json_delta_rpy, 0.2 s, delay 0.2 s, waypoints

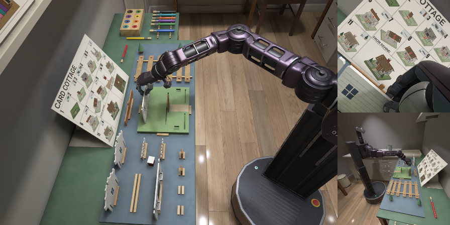R 294 -709 126, 8 -11 -99, 56 -81 14, 0, tips 12 34 103, 19 45 105, 5 45 104, -9 36 47, -18 35 42. Base. Camera 744 -189 877, -45 -40 -80, -61 79 -5

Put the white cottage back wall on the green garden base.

{"arm": {"position": {"x": -0.2, "y": -0.7, "z": -10.5}, "rotation": {"roll": -0.1, "pitch": 0.1, "yaw": -0.1}, "thumb": {"thumb_x": 5.2, "thumb_y": 34.0, "thumb_z": -21.9}, "index": {"index_x": -3.3, "index_y": -17.4, "index_z": -9.3}, "middle": {"middle_x": -1.6, "middle_y": -17.0, "middle_z": -10.9}, "ring": {"ring_x": -0.3, "ring_y": -0.6, "ring_z": -0.2}, "little": {"little_x": 0.3, "little_y": 0.0, "little_z": -0.1}}, "base": {"forward": 0.2, "left": 0.3, "turn_left": 0.0}}
